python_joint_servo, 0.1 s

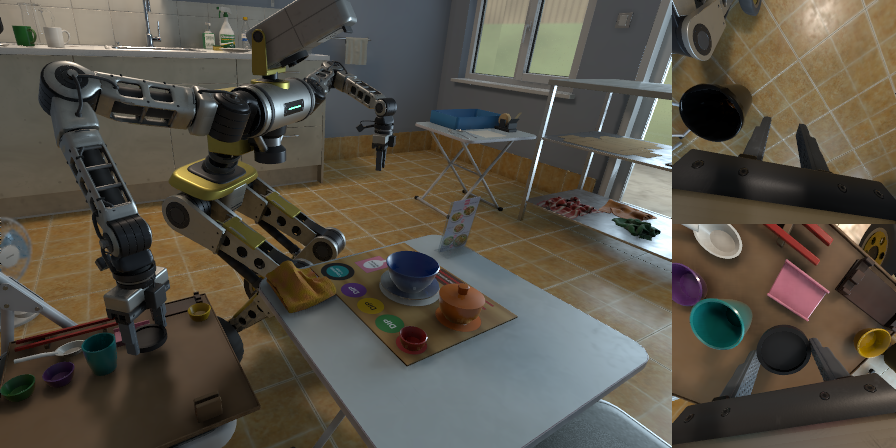R joints 65 128 -115 111 90 -43 -27, 72 -554 486, 0 1 -100, -11 99 1, 69. L joints 47 105 -62 131 89 -73 29, 265 399 597, 0 0 -100, 0 100 0, 36. Torso joints 88. Base. Camera 605 -1009 1012, -31 86 -41, 93 35 4
right.servo_j([1.130, 2.229, -1.998, 1.938, 1.575, -0.754, -0.469])
right.gripper.move(0.069)
left.servo_j([0.826, 1.829, -1.076, 2.281, 1.552, -1.280, 0.499])
left.gripper.move(0.036)
torso.move(0.088)
base.move(0.000, 0.000, 0.000)

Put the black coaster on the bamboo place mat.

right.servo_j([1.100, 2.238, -1.930, 2.015, 1.543, -0.790, -0.395])
right.gripper.move(0.059)
